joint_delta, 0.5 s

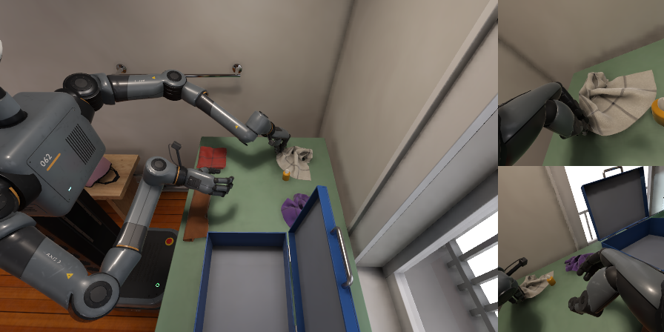R joints 46 34 -75 119 -9 -83 152, 538 70 162, 51 63 -58, 78 -63 0, 45, tips 17 16 123, 26 78 125, 6 78 124, -15 78 121. L joints 66 49 -83 65 47 -56 84, 755 322 46, 2 1 -100, -83 -56 -2, 0, tips 15 -37 124, 23 -44 123, 6 -51 125, -13 -47 121. Torso joints 617. Base. Camera 666 -450 825, -5 65 -76, 100 5 -2

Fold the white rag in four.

R500500500500500500500501t500500500i500500500m500500500r500500500 L505513507518505489495500t504479492i499507497m500507496r500500500 B500500500
